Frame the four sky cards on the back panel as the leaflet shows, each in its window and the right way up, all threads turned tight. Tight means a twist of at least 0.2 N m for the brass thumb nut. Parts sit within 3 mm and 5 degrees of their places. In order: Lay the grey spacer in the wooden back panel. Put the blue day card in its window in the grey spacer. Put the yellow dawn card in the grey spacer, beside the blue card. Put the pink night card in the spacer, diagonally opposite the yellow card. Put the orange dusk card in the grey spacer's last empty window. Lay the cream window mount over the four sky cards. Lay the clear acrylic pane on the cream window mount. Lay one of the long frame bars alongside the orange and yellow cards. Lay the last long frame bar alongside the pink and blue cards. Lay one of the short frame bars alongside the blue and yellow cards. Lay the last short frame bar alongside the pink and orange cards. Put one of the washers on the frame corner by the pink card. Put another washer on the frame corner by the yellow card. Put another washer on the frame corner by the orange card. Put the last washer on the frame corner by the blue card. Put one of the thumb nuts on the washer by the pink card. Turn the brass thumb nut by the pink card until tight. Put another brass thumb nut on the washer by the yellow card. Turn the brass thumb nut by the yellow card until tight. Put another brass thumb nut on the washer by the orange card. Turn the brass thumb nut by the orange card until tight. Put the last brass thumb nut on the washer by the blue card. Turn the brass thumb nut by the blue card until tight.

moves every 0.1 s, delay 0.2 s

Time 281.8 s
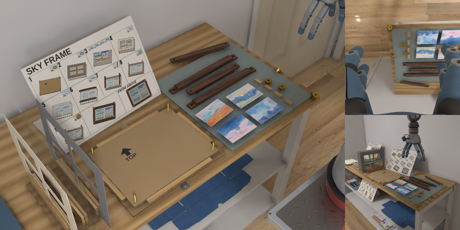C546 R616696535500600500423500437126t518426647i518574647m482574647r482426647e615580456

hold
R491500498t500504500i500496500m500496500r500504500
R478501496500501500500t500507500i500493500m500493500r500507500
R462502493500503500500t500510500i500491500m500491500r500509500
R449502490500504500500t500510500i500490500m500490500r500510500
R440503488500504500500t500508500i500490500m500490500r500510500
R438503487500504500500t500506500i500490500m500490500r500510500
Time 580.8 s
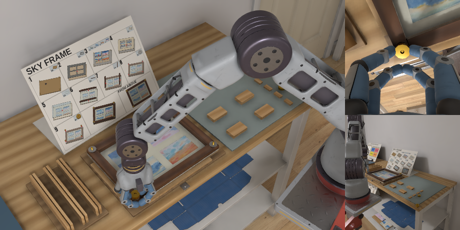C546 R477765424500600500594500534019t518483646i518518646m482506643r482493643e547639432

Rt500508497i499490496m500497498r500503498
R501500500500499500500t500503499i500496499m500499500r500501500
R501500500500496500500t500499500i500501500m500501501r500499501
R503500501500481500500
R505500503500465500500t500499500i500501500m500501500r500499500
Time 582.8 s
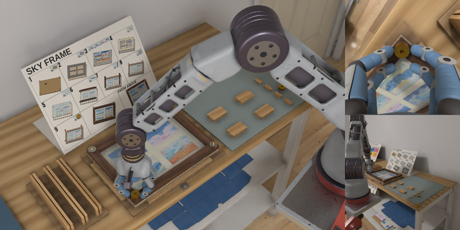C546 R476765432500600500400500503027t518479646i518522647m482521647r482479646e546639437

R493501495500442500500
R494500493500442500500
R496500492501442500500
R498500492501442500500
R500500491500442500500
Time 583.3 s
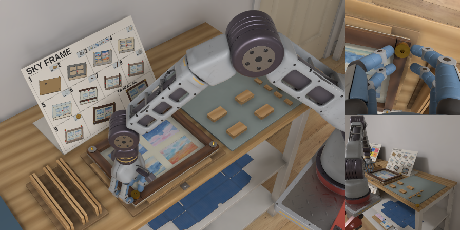C546 R472765430500600499450499414027t518478646i518522647m482522646r482479646e544641436

R501500492500442500500
R503500492500442500500
R505499493500442500500
R506499494500442500500
R507500496500442500500
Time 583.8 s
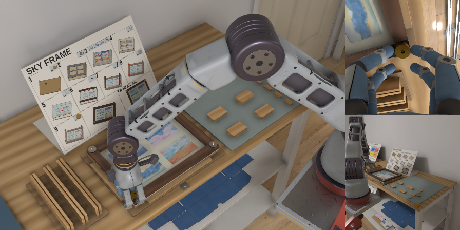C546 R472765425500600500552500415027t518478646i518522647m482522646r482479646e544642433

R508501497500446500500
R506500498500466500500
hold
R500500500500498500500
hold
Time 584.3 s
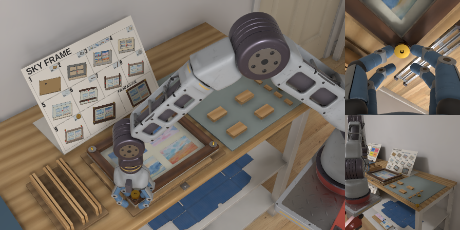C546 R476765423500600500600500491027t518478646i518522647m482522646r482479646e546640432

hold
R499500501500501500500t500501500i500498500m500499500r500501500
R499500501500503500500t500504500i500495500m500495500r500505500
R499500500500507500500t500508500i500492500m500492500r500508500
R498500500500512500500t500509500i500500499r500505500
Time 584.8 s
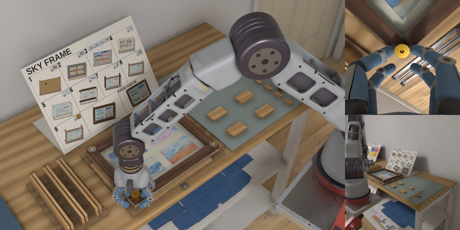C546 R476765423500600500600500493026t518479646i518521647m482522646r482479646e546640432

R497500501500524500500t500498500i500501499m500495500r500505500
R495501502500537500500t500500499i500497499m500498500r500502500
R494501503500548500500t500514494i500479493m500484493r500517493
R494500505500556500500t500527487i500463482m500468481r500532481
R495500507500559500500t500534481i500455471m500462472r500538472
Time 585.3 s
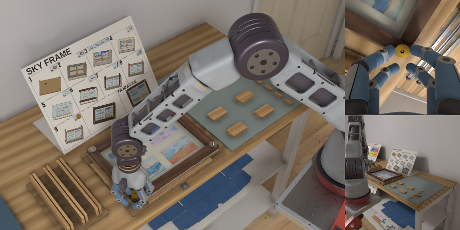C546 R474765424500600500594500466023t518481647i518520647m482514647r482486647e545641432

R496500508500560500500m500467476r500533476
R498499508500560500500
R499499509500560500500m500468477
R501499509500560500500
R503499508500560500500t501530484i500459475m500471481r500529480
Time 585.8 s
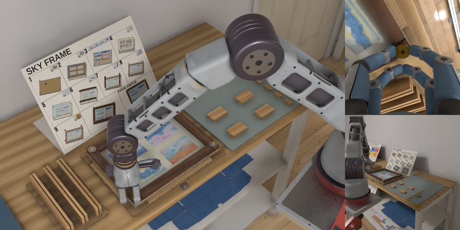C546 R472765427500600500507500400017t518484646i518517646m482505642r482496642e544642434

R505499507500560501500t501532482i500455471m500468477r500532477
R506499506500560501500t500532481
R508499504500560500500i500456471
R508500502499560500500t500530483i500458474m500471480r500529479
R509500500499560500500t500524489i500465482m500478487r500522487
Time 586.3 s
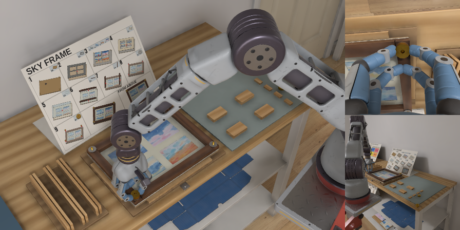C546 R474765431500600500414500450017t519484646i518517646m482505642r482496642e545640436

R508499499500558500500t500518493i500474489m500486493r500514493
R506499499500545500500t500516494i500477490m500489495r500511495
R504500499500529500500
R502500499500514500500t501520491i500473487m500484491r500516491
R501500500t501523489i500469484m500481488r500519488
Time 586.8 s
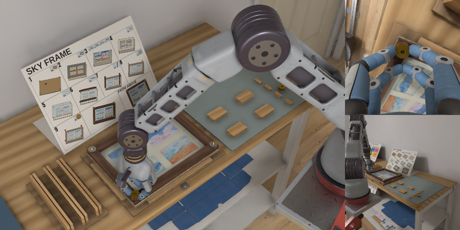C546 R478765431500600500412500547018t518483647i518517647m482506643r482495643e547638436

Rt501525487i500466481m500477486r500523485
Rt501528485i500462478m500474483r500526483
R500500501500502500500t501531483i500457473m500470479r500530479
R501500500500511500500t501532482i500457472m500469478r500531478
R502500499500520500500
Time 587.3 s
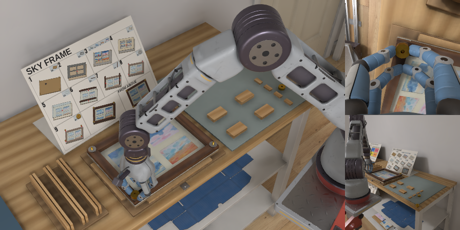C546 R478765431500600500418500557018t518484646i518517646m482505643r482495643e547638436

R503499498500524500500
R503499498500523500500
R502500499500515500500
hold
hold
